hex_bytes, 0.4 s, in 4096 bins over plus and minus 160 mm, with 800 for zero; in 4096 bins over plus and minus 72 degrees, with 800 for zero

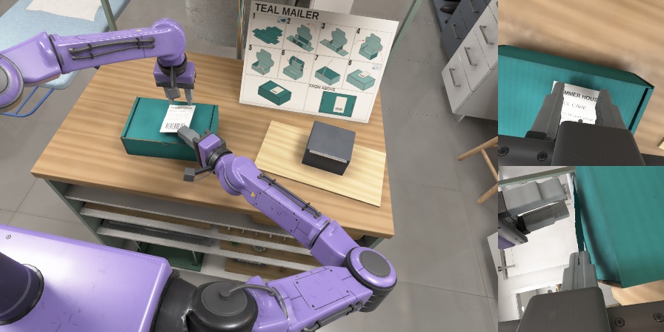R -133 651 542, -70 11 70, 8 99 -8, 0. L -153 637 652, 1 99 14, 100 0 -5, 40. Camera 749, 5 83 56, 100 -6 0

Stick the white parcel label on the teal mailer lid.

7FC7DD7FA800800800D6F7E27FE8A7800800800925
